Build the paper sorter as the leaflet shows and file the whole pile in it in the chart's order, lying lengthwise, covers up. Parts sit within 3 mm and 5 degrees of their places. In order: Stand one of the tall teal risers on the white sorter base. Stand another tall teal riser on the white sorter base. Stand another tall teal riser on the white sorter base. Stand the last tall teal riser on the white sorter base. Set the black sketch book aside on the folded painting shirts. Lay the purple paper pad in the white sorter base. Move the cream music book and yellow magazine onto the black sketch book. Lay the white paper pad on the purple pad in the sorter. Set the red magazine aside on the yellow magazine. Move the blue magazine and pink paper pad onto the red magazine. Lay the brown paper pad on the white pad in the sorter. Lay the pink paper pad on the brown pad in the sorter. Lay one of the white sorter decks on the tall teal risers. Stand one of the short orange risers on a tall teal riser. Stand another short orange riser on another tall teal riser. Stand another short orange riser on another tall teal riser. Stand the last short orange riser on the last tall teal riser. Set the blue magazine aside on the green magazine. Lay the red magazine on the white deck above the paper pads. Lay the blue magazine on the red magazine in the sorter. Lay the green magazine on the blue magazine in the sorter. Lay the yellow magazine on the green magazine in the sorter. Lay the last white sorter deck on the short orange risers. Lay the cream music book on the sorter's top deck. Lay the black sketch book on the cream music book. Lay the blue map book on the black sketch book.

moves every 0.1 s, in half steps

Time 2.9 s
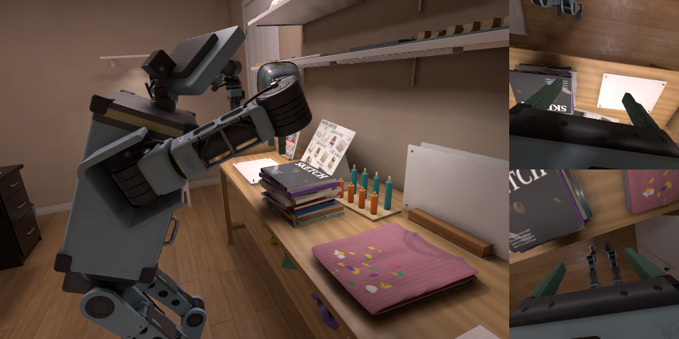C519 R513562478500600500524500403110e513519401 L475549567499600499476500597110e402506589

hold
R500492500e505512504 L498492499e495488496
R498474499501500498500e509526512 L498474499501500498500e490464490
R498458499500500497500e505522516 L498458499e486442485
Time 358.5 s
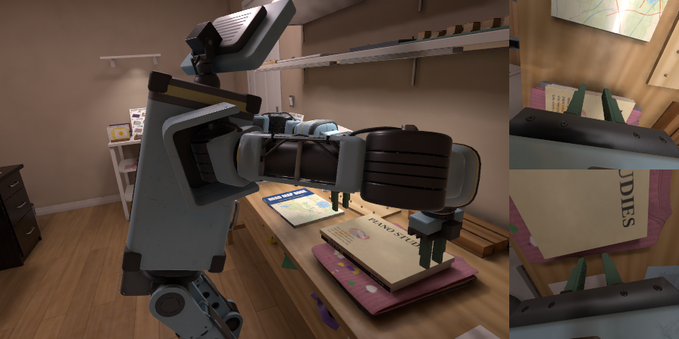C519 R593614390501600500591499540030e544534335 L562614465498600500592502540030e519552528

R506504485 L507506490
hold
hold
hold
hold
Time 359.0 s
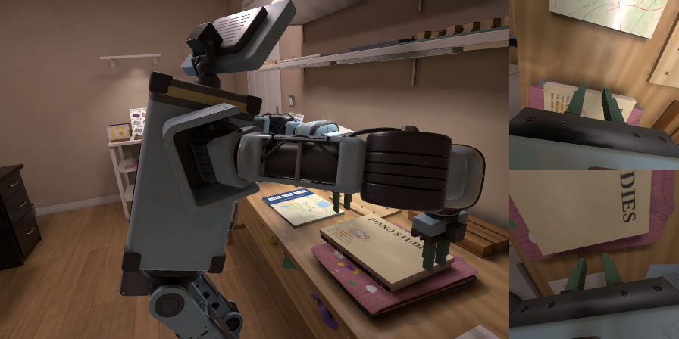C519 R594614389501600499592500540030e545534335 L562614464499600500592501540030e520552526

hold
hold
R500502500
hold
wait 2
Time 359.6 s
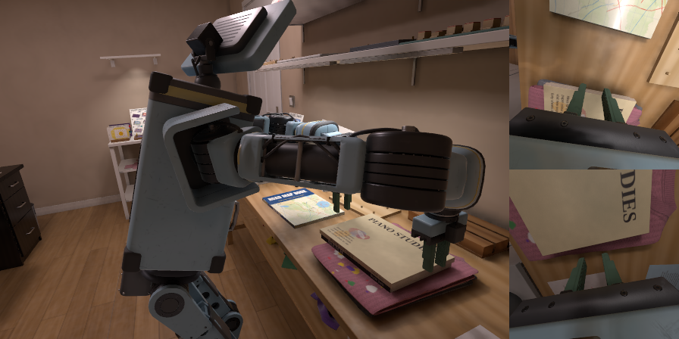C519 R594615389501600499592500540030e545534335 L562614464499600500592501540030e520552526

R502516501500500500540 L504520498500498500540
R503532502498498499500 L505540496
R500538503 L504546495
R500532503 L504538495e500512487
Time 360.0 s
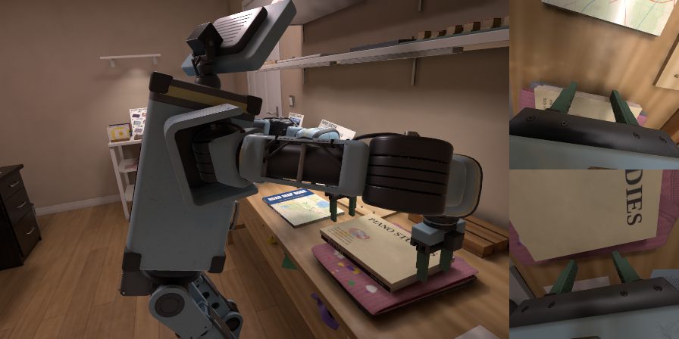C519 R594621389501600498591500541070e546536337 L563622464499600500591501541069e519556525

R498520503 L504522495500500500500
R498506506 L502508494
R494500511 L503502490
R494498515 L506500485
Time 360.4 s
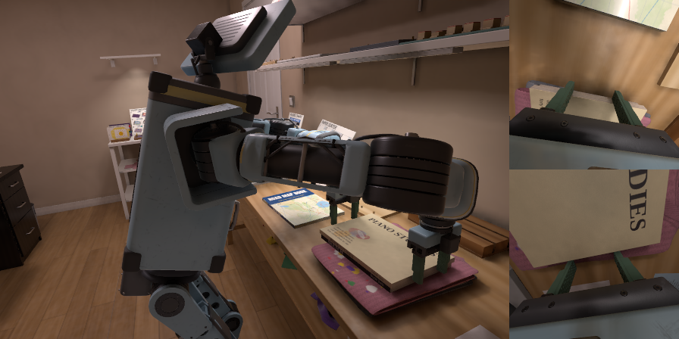C519 R593623391501600498591500541070e547537338 L564624462499600500591501541070e519557522

R494500515 L508498483
R494500515 L505500484
R492500517 L506500482
hold
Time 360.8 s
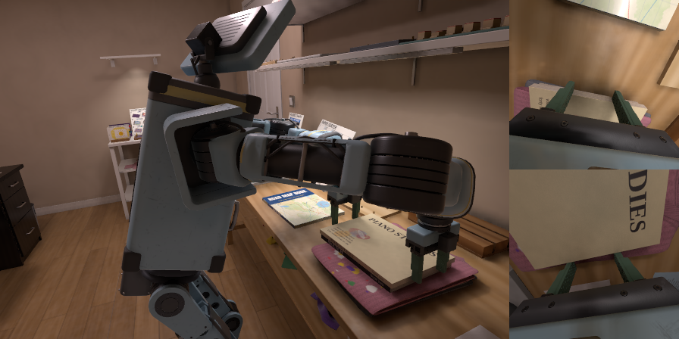C519 R593623391502600496592500540070e547537338 L564624462498600502591501541070e520556520

hold
hold
R493498520 L506496482496502499500
R493484520 L505482484
R493464520505498504500 L502464484
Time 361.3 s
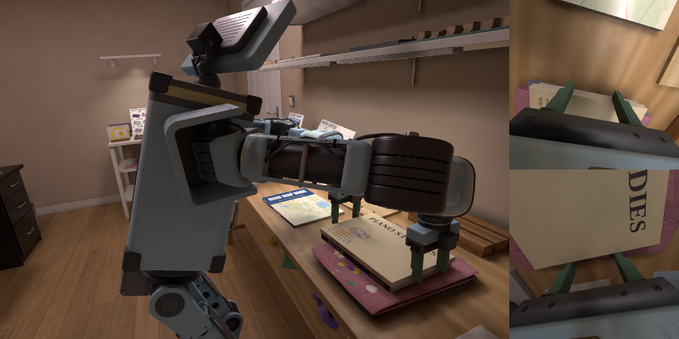C519 R593621391502600496592500540070e547537338 L565622462497600503591502541070e520556520

R490440527 L500440490
R484426538 L496424502
R479418557e504464511 L490416520
R475416574e512462521 L487416538
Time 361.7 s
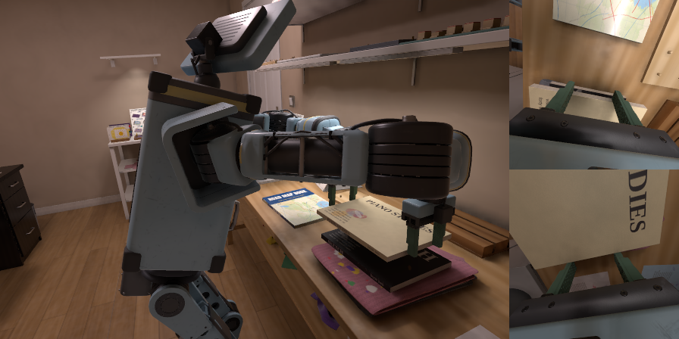C519 R591606397502600496592500539070e547531338 L563607467497600503591502541070e520549526

R471420588e519464534 L483420552
R468430596e523468542 L478428559
R467434600e526466552 L478432566
R464440601 L478438566e469468572
